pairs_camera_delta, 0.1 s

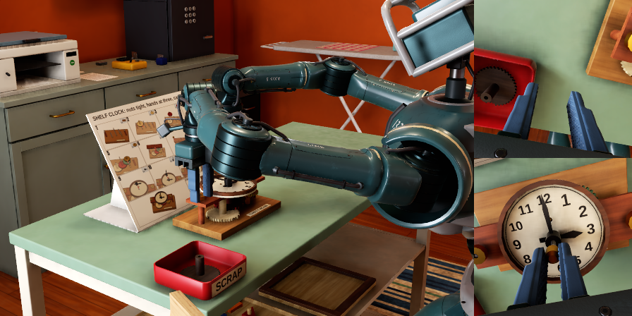R -21 17 1496, 0 95 30, 59 -24 77, 14. L -75 76 1314, 1 95 30, 59 -25 77, 33. Base. Camera 604, 0 -95 -30

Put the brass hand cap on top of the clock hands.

R: position x=+1 y=+6 z=+3 rotation rx=+0.0 ry=+0.0 rz=-0.1 grip=-14 | L: position x=+0 y=+0 z=+0 rotation rx=+0.1 ry=+0.0 rz=+0.1 | base forward=+0 left=+0 turn_left=+0.0
